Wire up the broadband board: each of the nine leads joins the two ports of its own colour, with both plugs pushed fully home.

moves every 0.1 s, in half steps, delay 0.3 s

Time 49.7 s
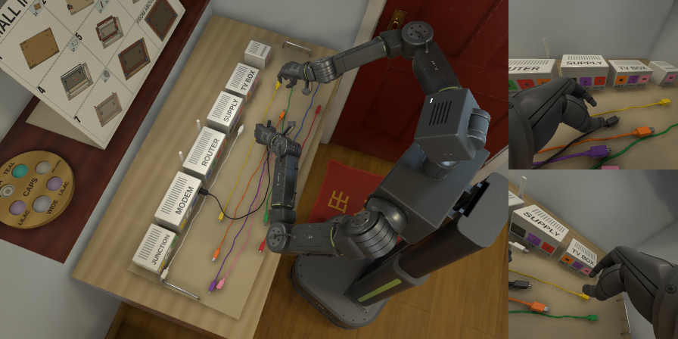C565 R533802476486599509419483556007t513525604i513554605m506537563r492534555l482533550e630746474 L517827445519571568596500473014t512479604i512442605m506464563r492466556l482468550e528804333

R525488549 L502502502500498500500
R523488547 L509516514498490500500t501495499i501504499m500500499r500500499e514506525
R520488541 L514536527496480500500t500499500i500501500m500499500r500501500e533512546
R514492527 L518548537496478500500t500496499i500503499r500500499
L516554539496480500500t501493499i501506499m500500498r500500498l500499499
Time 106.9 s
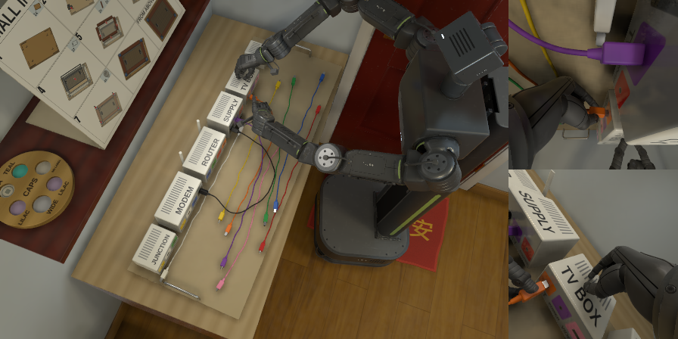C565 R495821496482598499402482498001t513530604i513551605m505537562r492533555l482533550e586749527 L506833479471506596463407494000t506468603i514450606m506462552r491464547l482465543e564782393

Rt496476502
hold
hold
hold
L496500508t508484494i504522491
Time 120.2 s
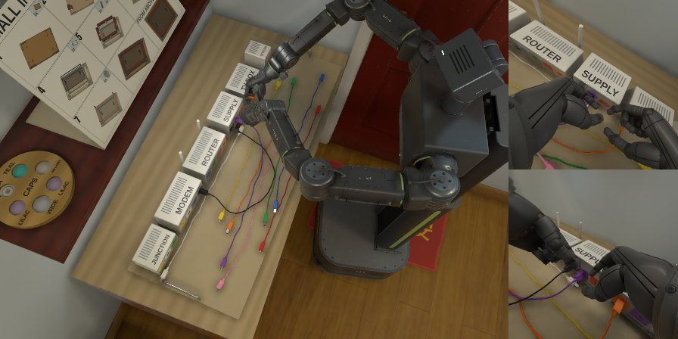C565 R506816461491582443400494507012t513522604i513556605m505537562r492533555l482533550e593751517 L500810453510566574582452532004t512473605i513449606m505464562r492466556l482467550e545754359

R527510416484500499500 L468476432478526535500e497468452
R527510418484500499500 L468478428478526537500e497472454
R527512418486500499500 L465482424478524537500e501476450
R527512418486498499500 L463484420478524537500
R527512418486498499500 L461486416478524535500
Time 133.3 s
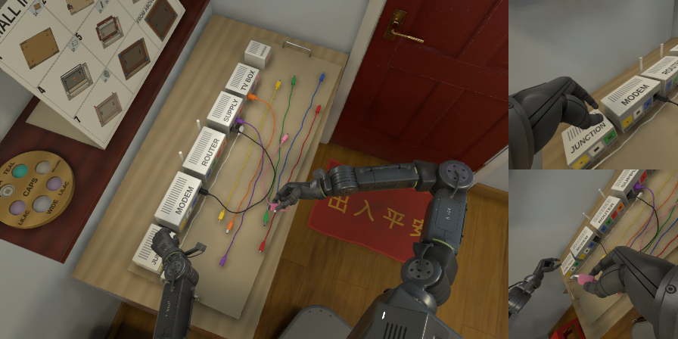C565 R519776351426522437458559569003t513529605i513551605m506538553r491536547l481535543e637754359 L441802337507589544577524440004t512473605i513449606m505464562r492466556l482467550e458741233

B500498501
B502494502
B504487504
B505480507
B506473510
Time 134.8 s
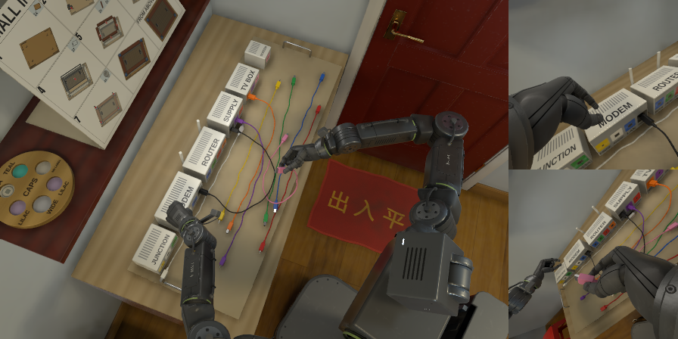C565 R527776385433522429451559565002t513529605i513552606m506537554r491536548l482535544e643754409 L451802363502589545583524449004t512473605i513449606m505464562r492466556l482467550e480741264

B518434523
B518435522
B517436522
B516438522
B516440521
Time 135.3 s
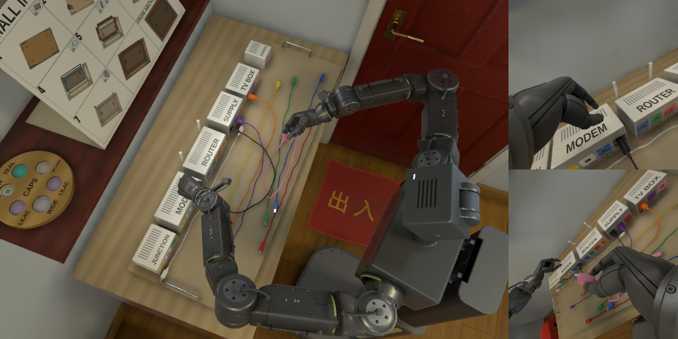C565 R530776414439522424446559560002t513529605i513552606m506537554r491536548l482535544e644754448 L456802385498589545587523456004t512473605i513449606m505464562r492466556l482467550e494741289

B515444519
B514448518
B513453516
B511458514
B509463513
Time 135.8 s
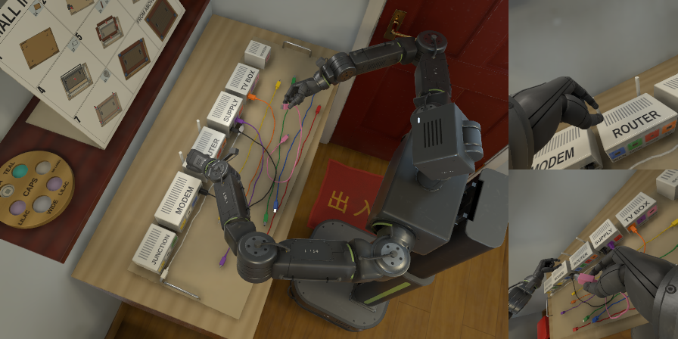C565 R531776440445522419441559556002t513529605i513552606m506537554r491536548l482535544e642754482 L460802406495590544590524463004t512473605i513449606m505464562r492466556l482467550e505741312

B508469511
B507475508
B505482506
B503489504
hold
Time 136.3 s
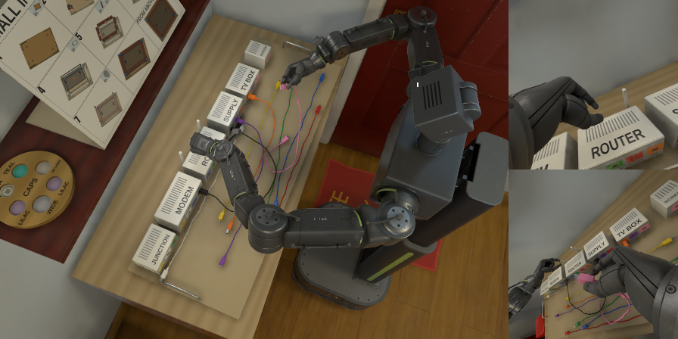C565 R531776457450522416439559553002t513529605i513552606m506537554r491536548l482535544e640754502 L462802419492590544592524468004t512473605i513449606m505464562r492466556l482467550e511741326

hold
hold
hold
hold
L502500500
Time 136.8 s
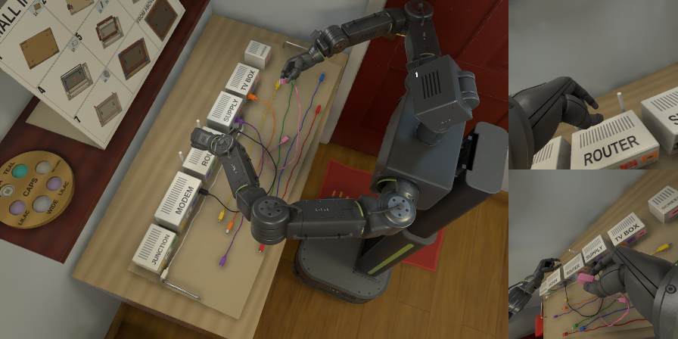C565 R531776459450522416438559552002t513529605i513552606m506537554r491536548l482535544e640754505 L461802421492589544592524469004t512473605i513449606m505464562r492466556l482467550e511741328

R502508498e496512500 L502510498e500512502
R502524496e496528500 L502524496e500528502
R502540496e496546500 L502540496e500544502
R502546498e496552500 L502546498e500548502
R502540498e496544500 L502540498e498542502
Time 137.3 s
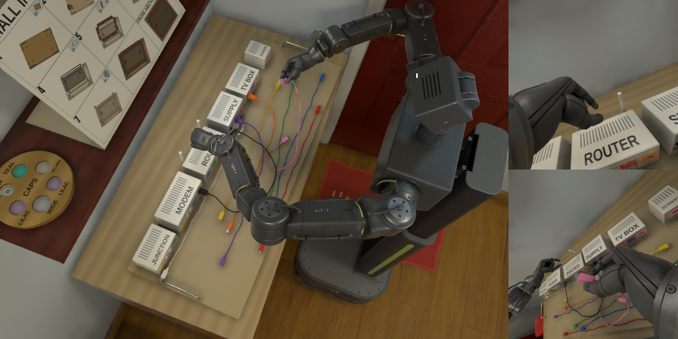C565 R531777460450522416438559552002t513529605i513552606m506537554r491536548l482535544e640756505 L461803421492589544592524469004t512473605i513449606m505464562r492466556l482467550e511743328

R502524498e498528500 L502524500
hold
hold
hold
hold
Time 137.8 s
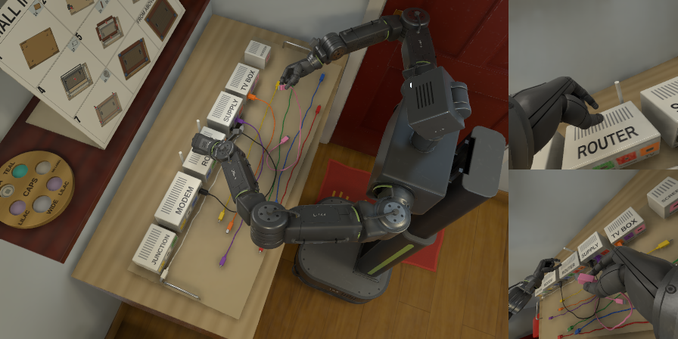C565 R531785460450522416438559552002t513529605i513552606m506537554r491536548l482535544e640763505 L461811421492589544592523469004t512473605i513449606m505464562r492466556l482467550e511750328

R503512520496504498500t502509497i501490497m500500501 L509498516500504502500
R508524542490508495500t502512496i501487496 L520496537498508506500
R514538567483514491500i502487496m500501499r500500499l500500499 L532494562498514508500
R517548587479518487500 L541494580499518510500
R518558601477522485500t501512496 L546496593499524514500e502508572
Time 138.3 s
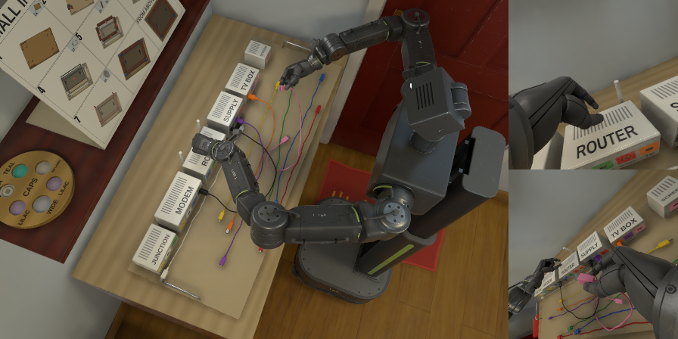C565 R531786461450521416439560552002t513529604i513551605m506537554r491536548l482535544e641763505 L462811423492589544592524468004t512473605i513449606m505464562r492466556l482467550e511751330

R516564607473524484500 L550496601497526516500e507504580
R517566611471526482500 L552496605497528516500e509508586
R516566609469526480500 L554498609497530516500e513508587
R516564605469528480500 L554500609497532518500e519512591
R514564597469528480500t502514496i502486495e494516498 L554504607497534520500e525516591
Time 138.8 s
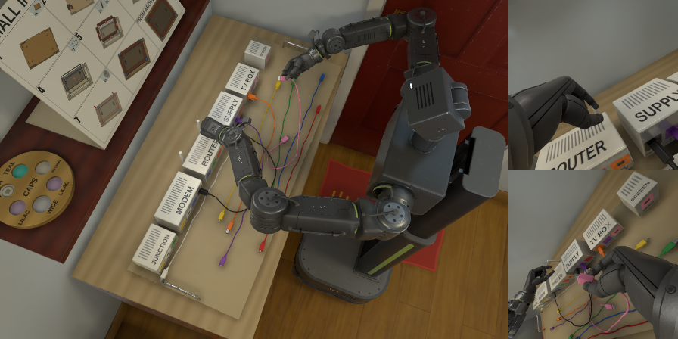C565 R533797480440513421452574548002t513529604i513551606m506538553r492536547l482535543e646762504 L470810441491590543583531454004t512473605i513449606m505464562r492466556l482467550e512752344

R511562591469528480500t502516494i503483493e482526499 L552506601497536522500e527518589
R509560586469528480500t502519493i503481492 L550510595497538522500e533520586
R506558576467528480500t502521491i503478490 L545514587497538522500e537522584
R504554570467530480500t503524490i502476489 L541516580497538520500e541524578
R502552562469530480500t504526488i504474487 L536520570497536520500
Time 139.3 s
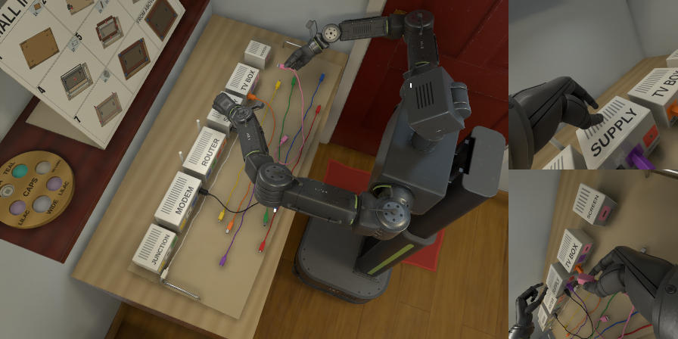C565 R536810502427505432473589536002t513530605i515551606m506538553r492536547l482535543e644766504 L481811463489590543565539435004t512473605i513449606m505464562r492466556l482467550e517754362

R499548556469530480500 L532522560499536520500
R499546548469528480500 L527522549499534520500
R496542540469528482500 L522524539499530518500
R494540532473524484500 L520532533499522514500
R492536529479518487500 L518538527
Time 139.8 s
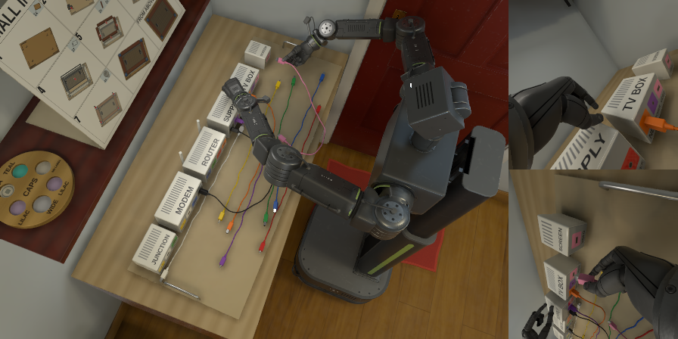C565 R535821517415502447492598517001t513530604i513550605m506538553r492536547l482535543e638772504 L488815480488589544539545420004t512473605i513449606m505464562r492466556l482467550e525760377

R487536523487512491500 L513538519
R487534517t503522490i504478490 L509532510
R489526511t503524488i505476488 L506528504
Rt503522490i504478490 L504526504t502504502
Rt502515495i502485494m500500499r500501499 Lt503507503
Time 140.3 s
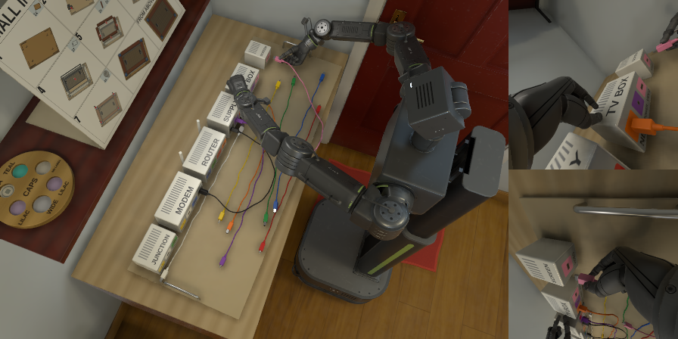C565 R534830524409503459503600502001t513530604i513550605m506538553r492536547l482535543e631777502 L491821486486588545525547416000t511469603i513449606m505464562r492466556l482467550e534767386

Rt502512496i502488495 Lt504508503
R496504504i502488496 Lt504510504
Lt504511504
Rt501512496 Lt505512504
Lt505513504
